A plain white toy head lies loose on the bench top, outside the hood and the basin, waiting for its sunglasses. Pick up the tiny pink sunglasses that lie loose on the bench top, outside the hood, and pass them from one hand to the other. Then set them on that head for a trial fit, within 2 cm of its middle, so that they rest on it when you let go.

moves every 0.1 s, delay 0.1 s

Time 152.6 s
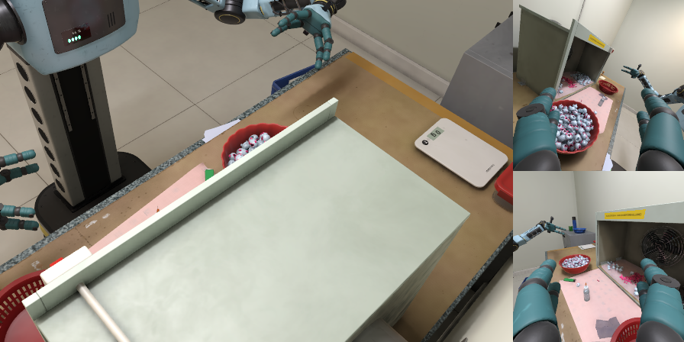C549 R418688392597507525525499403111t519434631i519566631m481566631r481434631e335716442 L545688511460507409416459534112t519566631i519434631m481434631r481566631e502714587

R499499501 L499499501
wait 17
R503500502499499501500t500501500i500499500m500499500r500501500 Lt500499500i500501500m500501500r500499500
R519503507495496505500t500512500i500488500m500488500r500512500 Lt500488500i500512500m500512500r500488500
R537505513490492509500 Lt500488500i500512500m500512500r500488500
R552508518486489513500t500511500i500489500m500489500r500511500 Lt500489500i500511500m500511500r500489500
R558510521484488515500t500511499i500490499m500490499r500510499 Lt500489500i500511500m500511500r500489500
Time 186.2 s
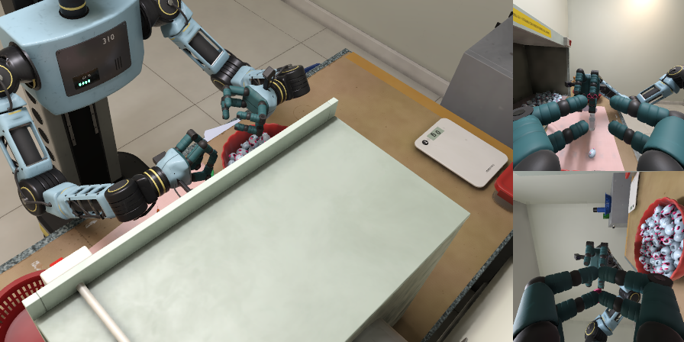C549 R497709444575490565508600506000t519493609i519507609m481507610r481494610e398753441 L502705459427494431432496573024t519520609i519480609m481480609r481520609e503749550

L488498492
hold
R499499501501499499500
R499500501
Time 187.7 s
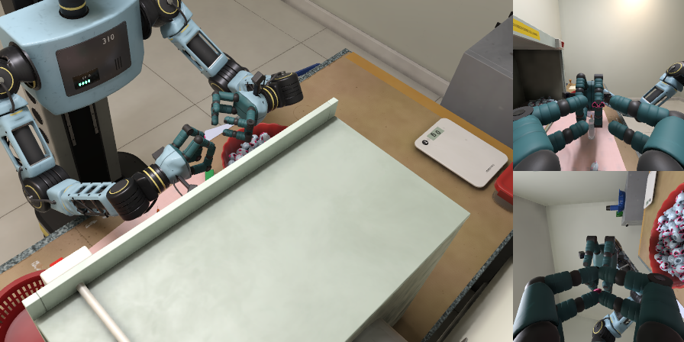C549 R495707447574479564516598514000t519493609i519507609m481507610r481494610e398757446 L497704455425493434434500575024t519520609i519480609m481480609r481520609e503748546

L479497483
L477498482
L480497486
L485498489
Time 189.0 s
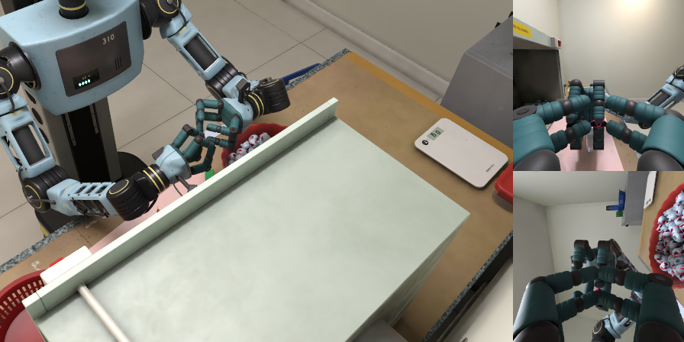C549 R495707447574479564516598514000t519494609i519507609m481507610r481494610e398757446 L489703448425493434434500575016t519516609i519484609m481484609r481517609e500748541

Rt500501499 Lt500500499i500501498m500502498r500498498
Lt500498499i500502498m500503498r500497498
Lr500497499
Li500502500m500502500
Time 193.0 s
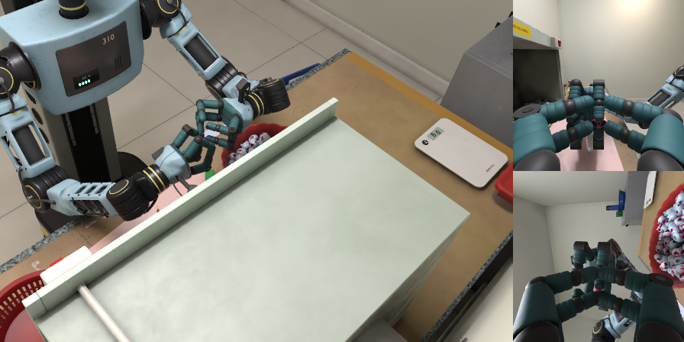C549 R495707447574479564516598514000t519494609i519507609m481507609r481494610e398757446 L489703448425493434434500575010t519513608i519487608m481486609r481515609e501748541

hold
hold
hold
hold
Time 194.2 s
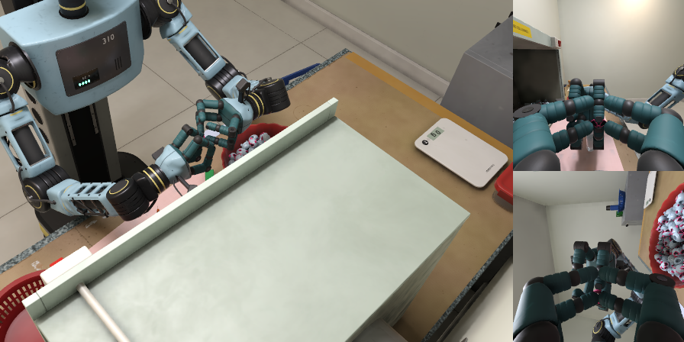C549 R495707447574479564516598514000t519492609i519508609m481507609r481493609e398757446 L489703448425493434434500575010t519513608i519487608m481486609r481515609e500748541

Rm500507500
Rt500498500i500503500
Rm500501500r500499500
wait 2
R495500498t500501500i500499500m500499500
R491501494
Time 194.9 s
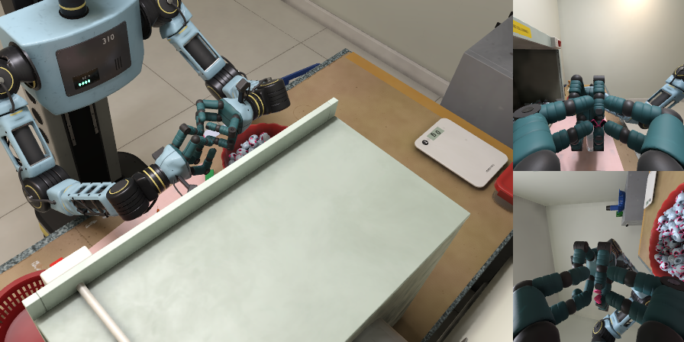C549 R495707447574479564516598514018t519483609i519517609m481517609r481483609e398757446 L489703448425493434434500575010t519513608i519487608m481486609r481515609e500748541

R487503491
R485503489499501500500 L500500501501500500500
R479500484494503499500 L504503504504501495500
R472497478487506498500 L508509506507503490500
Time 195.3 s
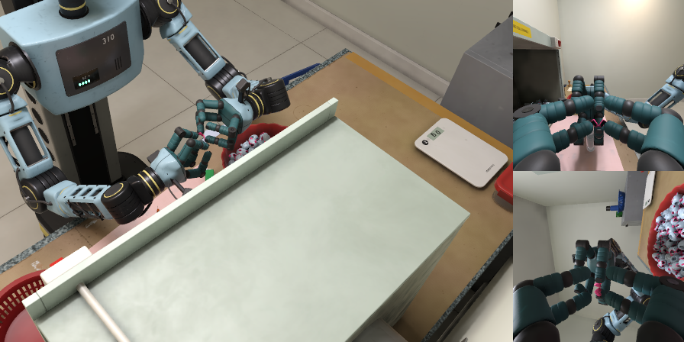C549 R492708445574479564516598514016t519484609i519516609m481516609r481483609e396758446 L489703448425493434434500575010t519513608i519487608m481486609r481515609e501748541

R466494474482509498500 L507516503510504485500
R463493473480510498500 L503522499511504483500
R461492473479510497500 L498526494512504482500
R461492473479510497500 L495528492512504482500
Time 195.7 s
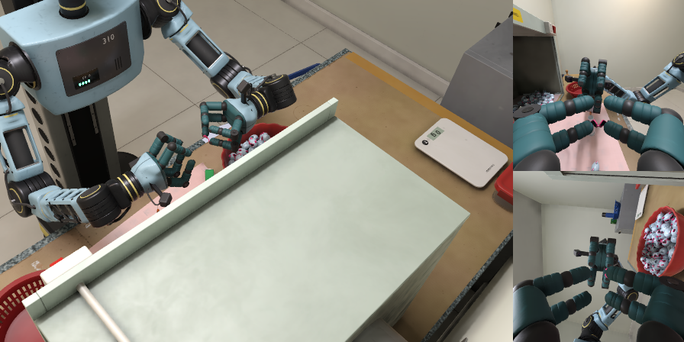C549 R484707437579487560518598497016t519484609i519516609m481516609r481483609e389757441 L491708448423508437437501577010t519513608i519487608m481486609r481515609e504744541

R460492473478510497500 L493529491512504481500
R461492474479511497500 L492529491512504481500
R460491475479511497500 L492530492512504481500
R460491476479510498500 L492530493512504482500
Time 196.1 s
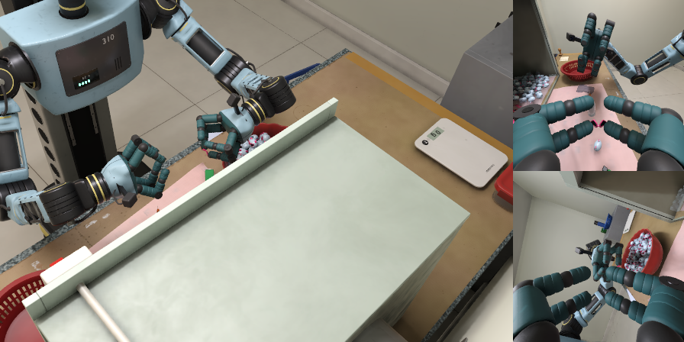C549 R472705428585497552520594473016t519484609i519516609m481516609r481483609e379756436 L489717446424531443441502580010t519513608i519487608m481486609r481515609e507739539

R460491476479510498500 L493530493511504482500
R461491477479510498500 L493530494511504482500e499488485
R464492480481509498500 L494531495511504481500
R470492483484508498500 L494531496512504481500
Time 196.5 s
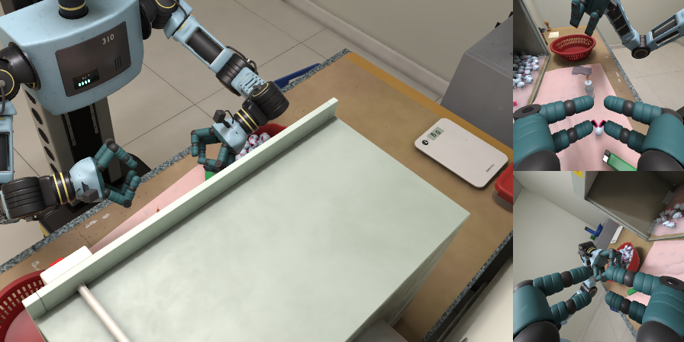C549 R460703420591505542518585451016t519484609i519516609m481516609r481483609e370754434 L487727443429551452445503583010t519513608i519487608m481486609r481515609e508735535

R480495489489505498500 L494531497512504481500
L494532497512504482500
L495532498512504482500
R499499501 L496531499511504482500
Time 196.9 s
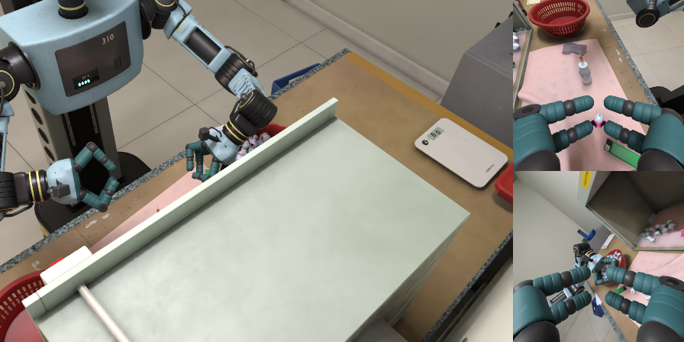C549 R452701415594508534516577438016t519484609i519516609m481516609r481483609e366753433 L485738442439570463449502586010t519513608i519487608m481486609r481515609e508731531

L497529500510504483500
L498525500509503485500
L498517501506502490500
hold
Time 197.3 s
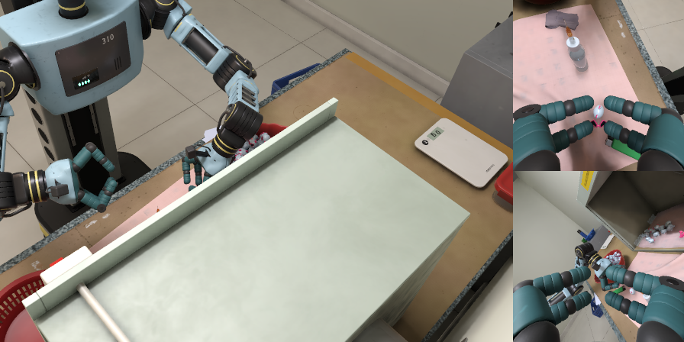C549 R452701415594508534516576437016t519484609i519516609m481516609r481483609e365753433 L484748441451583474453500588010t519513608i519487608m481486609r481515609e506729527

hold
hold
hold
hold
hold
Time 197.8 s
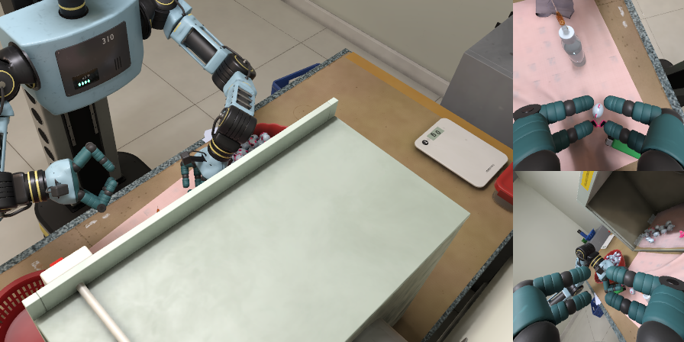C549 R452701415594508534516576437016t519484609i519516609m481516609r481483609e365753433 L484750441455586477454499589010t519513608i519487608m481486609r481515609e506728526

hold
R500499501
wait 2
L496508499500504499500
L493516498500507498500
L492522497501509497500
L493522498501509497500
L495519500501507498500
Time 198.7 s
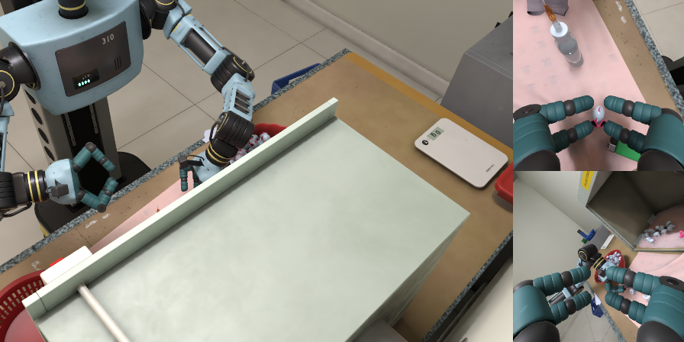C549 R452701415594508534516576437016t519484609i519516609m481516609r481483609e365753433 L483754441455587480459500591010t519513608i519487608m481486609r481515609e505728525

L497514501500505498500
L498509502500503499500
hold
hold
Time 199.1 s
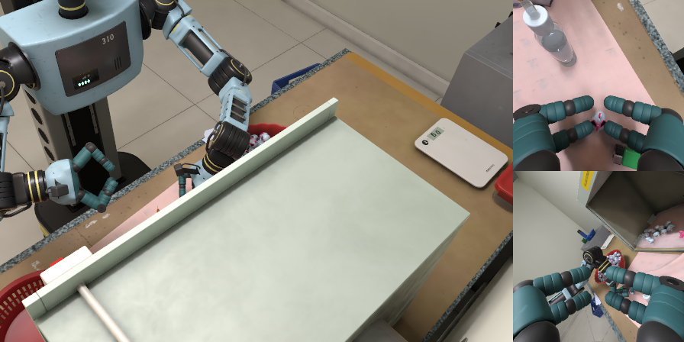C549 R452701414594508534516576437016t519484609i519516609m481516609r481483609e365753433 L482759440456588484465500594010t519513608i519487608m481486609r481515609e503729524

L500500501
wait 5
L501499502
hold
hold
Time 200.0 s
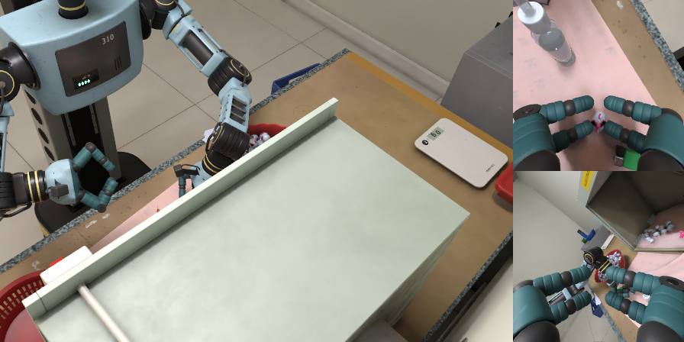C549 R452701414594508534516576437016t519484609i519516609m481516609r481483609e365753433 L482760440456588484466500594010t519513608i519487608m481486609r481515609e503729524

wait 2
Lt500501500m500501499r500499499
Lt500502501i500497501m500499500r500501500
Lt500504501i500495501m500497500r500503500
Lt500504501i500495501m500496500r500504500
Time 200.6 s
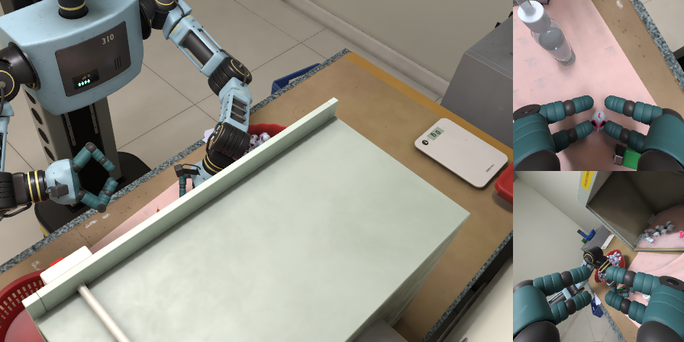C549 R452701414594508534516576437016t519484609i519516609m481516609r481483609e365753433 L482760441456588484465500594011t519514608i519487608m481486609r481515609e503729524

hold
hold
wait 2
L501488501
L502477502
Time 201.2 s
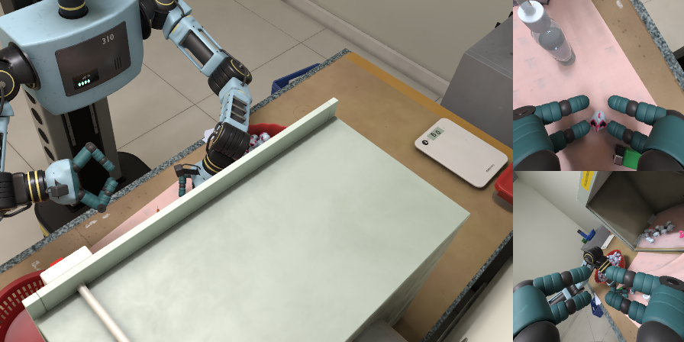C549 R452701414594508534516576437016t519484609i519516609m481516609r481483609e365753433 L482760441456588484465500594020t519518609i519482609m481482609r481519609e503729524

L504467502
L506464504
L508464504e502486495
L509464505e502485495
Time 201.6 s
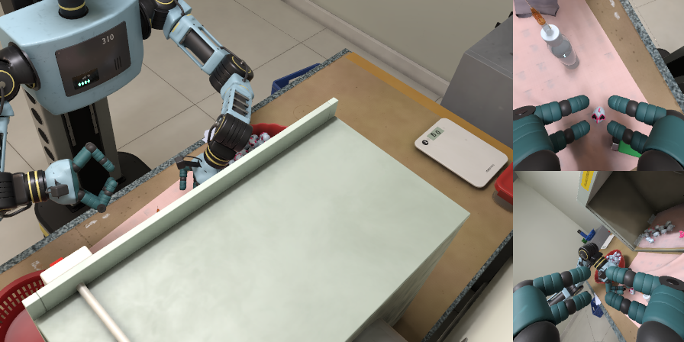C549 R452701414594508534516576437016t519484609i519516609m481516609r481483609e365753433 L483752441456588484465500594020t519518609i519482609m481482609r481519609e505726523

L510464505e504481496
L511466505e507476499
L509475504e507479501
Le504487500
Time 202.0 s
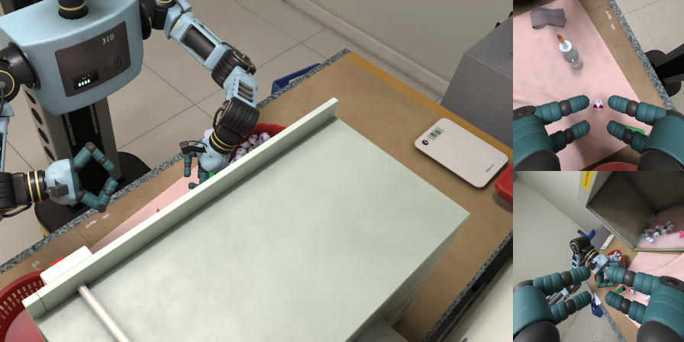C549 R452701414594508534516576437016t519484609i519516609m481516609r481483609e365753433 L485742442456588484465500594020t519518609i519482609m481482609r481519609e506720522

hold
hold
hold
hold
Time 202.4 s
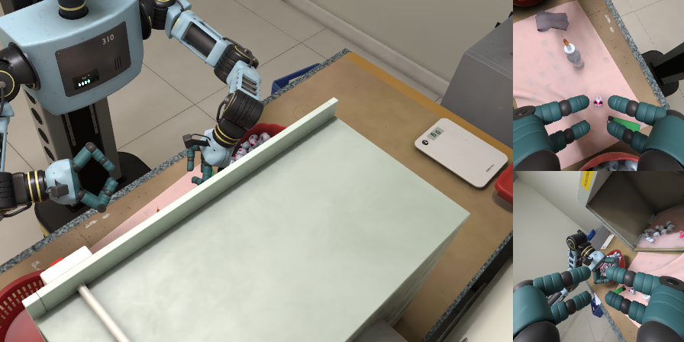C549 R452701414594508534516576437016t519484609i519516609m481516609r481483609e365753433 L487738442456588484466500594020t519518609i519482609m481482609r481519609e507717522

hold
hold
hold
hold
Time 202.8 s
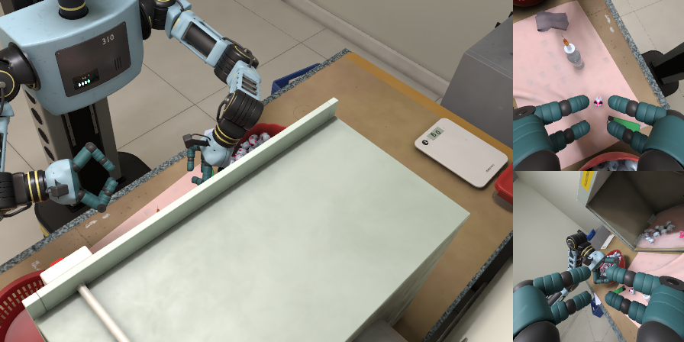C549 R452701415594508534516576437016t519484609i519516609m481516609r481483609e365753433 L487738442456588484466500594020t519518609i519482609m481482609r481519609e507717522

hold
hold
hold
hold
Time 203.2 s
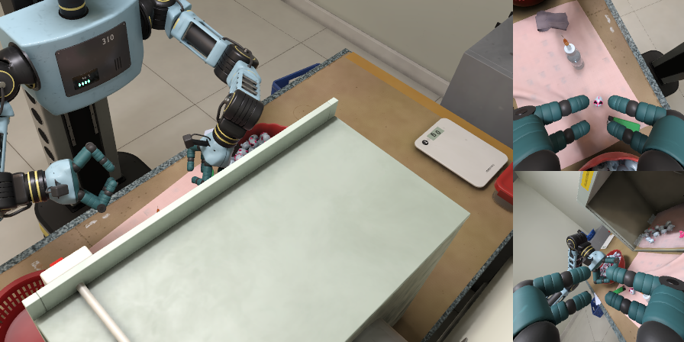C549 R452701415594508534516576437016t519484609i519516609m481516609r481483609e365753433 L487738442456588484466500594020t519518609i519482609m481482609r481519609e507717522

hold
hold
hold
hold
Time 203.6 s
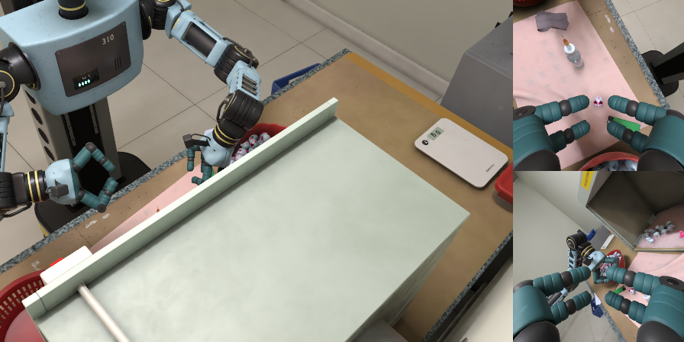C549 R452701415594508534516576437016t519484609i519516609m481516609r481483609e365753433 L487738442456588484466500594020t519518609i519482609m481482609r481519609e507717522

done
